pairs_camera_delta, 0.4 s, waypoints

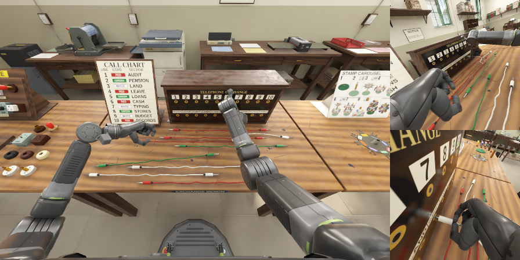R 242 -45 783, -6 32 94, 99 13 2, 0, tips 16 37 106, 20 53 108, 7 45 63, -10 43 56, -22 42 51. L -194 40 586, 52 57 63, -54 80 -28, 7, tips 18 -31 106, 18 -62 108, 6 -44 74, -10 -40 66, -21 -39 60. Base. Head 0 46. Camera 610, 0 -68 -73

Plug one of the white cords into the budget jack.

R: position x=-1 y=-17 z=+11 rotation rx=+0.6 ry=-0.3 rz=-0.2 grip=+1 thumb thumb_x=+3 thumb_y=+14 thumb_z=-8 index index_x=+2 index_y=-13 index_z=-9 middle middle_x=+0 middle_y=+0 middle_z=+0 ring ring_x=+0 ring_y=+0 ring_z=+0 little little_x=+0 little_y=+0 little_z=+0 | L: position x=+0 y=+0 z=+0 rotation rx=-0.1 ry=+0.0 rz=+0.0 grip=+1 thumb thumb_x=+0 thumb_y=+0 thumb_z=+0 index index_x=+0 index_y=+0 index_z=+0 middle middle_x=-1 middle_y=+0 middle_z=+0 ring ring_x=+0 ring_y=+0 ring_z=+0 little little_x=+0 little_y=+0 little_z=+0 | base forward=+0 left=+0 turn_left=+0.0
